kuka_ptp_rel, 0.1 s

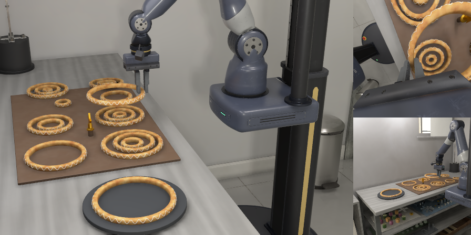R joints 6 27 107 3 47 -98, 419 -32 123, 0 3 -100, 100 0 0, 14. Torso joints 526. Base. Camera 808 1578 725, -28 -88 -39, -95 30 0

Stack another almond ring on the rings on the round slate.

PTP_REL {A1 -4.46, A2 0.44, A3 -0.76, A4 -0.04, A5 0.16, A6 4.49}
GRIP(0.3)
